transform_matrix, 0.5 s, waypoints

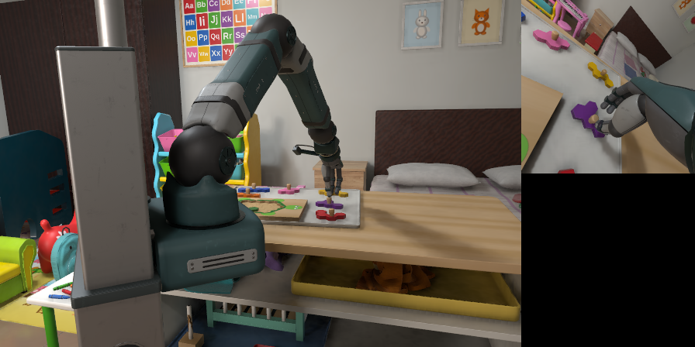R 568 407 57, 1 1 -100, 80 61 2, 24, tips 15 27 124, 24 65 125, 6 66 125. Base. Camera -102 -684 371, 36 91 -19, 93 -37 -3
matrix: -0.606 0.795 0.013 0.568 0.795 0.606 0.009 0.407 0.000 0.016 -1.000 0.057; gripper: 0.024; thumb: 0.015 0.027 0.124; index: 0.024 0.065 0.125; middle: 0.006 0.066 0.125
base: 0.000 0.000 0.000

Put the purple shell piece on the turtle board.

matrix: -0.613 0.790 0.003 0.558 0.790 0.613 0.004 0.407 0.001 0.004 -1.000 0.038; gripper: 0.018; thumb: 0.015 0.030 0.124; index: 0.024 0.062 0.125; middle: 0.006 0.064 0.125
